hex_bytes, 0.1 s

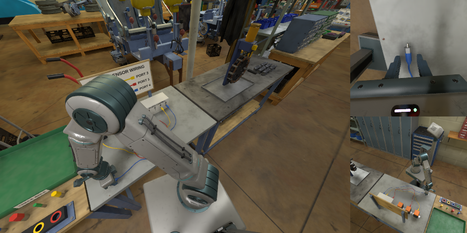R -324 681 158, 0 100 0, -60 0 80, 36. Base. Camera 706, 0 75 66, 100 0 0

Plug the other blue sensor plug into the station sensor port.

802800820800800800ACA800800800
